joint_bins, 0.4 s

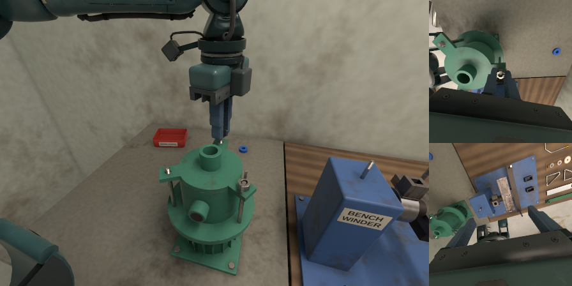R joints 152 29 -123 76 -41 107 -142, 423 -201 381, 0 0 -100, 0 -100 0, 110. L joints 137 34 -112 102 -52 89 -40, 402 131 239, 1 -1 -100, 98 -19 1, 16. Torso joints 292. Base. Head 21 34. Camera 112 32 418, 77 30 -57, 36 -93 0

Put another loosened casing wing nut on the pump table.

128 128 128 127 128 128 128 255 117 123 126 98 120 137 85 0 128 128 128 128 128 128
